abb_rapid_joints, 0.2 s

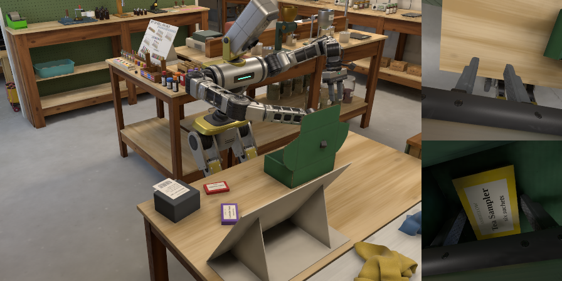R joints 87 3 -97 61 90 -82 59, 514 15 18, 0 0 -100, -1 -100 0, 87. L joints 132 68 -112 118 100 -88 48, 404 290 215, 26 0 -97, 0 -100 0, 40. Torso joints 373. Base. Camera 1436 -1091 842, -74 50 -46, 57 82 -1
T_ROB_R: MoveAbsJ [86.6,2.8,-97.1,61.1,90.3,-82.1,59.1], vmax, fine, tool0;
T_ROB_R: g_MoveTo 87.1;
T_ROB_L: MoveAbsJ [132.1,68.3,-111.8,118.2,100.5,-88.4,47.9], vmax, fine, tool0;
T_ROB_L: g_MoveTo 40.3;
Set_torso [373.0];
Set_base [0.0,0.0,0.0];

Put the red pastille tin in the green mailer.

T_ROB_R: MoveAbsJ [87.2,2.9,-96.6,61.4,90.7,-82.8,59.2], vmax, fine, tool0;
